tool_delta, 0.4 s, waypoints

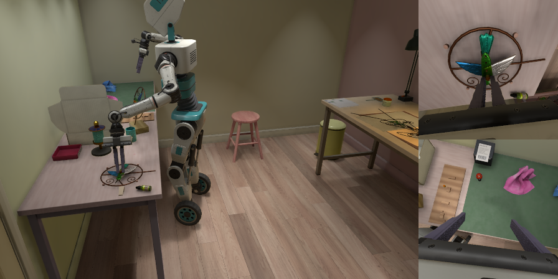R -554 508 2306, -33 94 -8, -24 0 97, 128. L -443 760 1246, 8 90 -42, 98 0 18, 13. Base. Camera 1579, -1 43 90, 100 2 0

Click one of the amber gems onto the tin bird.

R501500499 L497501495500501500487 B500500500
